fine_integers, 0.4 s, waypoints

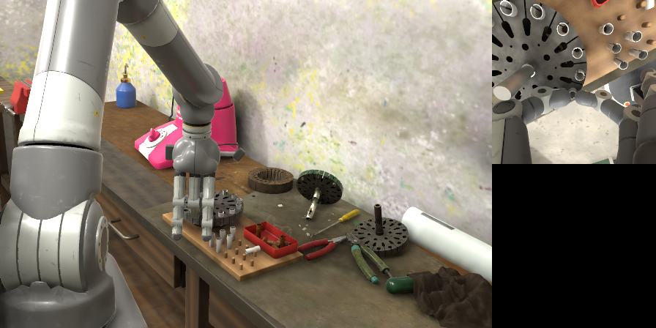R 401 404 62, 0 1 -100, -41 -91 0, 5, tips 0 -17 157, 30 102 174, 0 11 159, -30 103 173. Camera -4 -672 611, 41 84 -35, 91 -42 5
40079,40412,6220,-30674,6566,39,481,0,-1670,15730,3034,10182,17367,0,1142,15941,-3034,10340,17316

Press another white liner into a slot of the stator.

40039,40463,6024,-30696,6581,60,27,0,-1177,15469,3034,10143,17389,0,407,15600,-3034,10829,16977
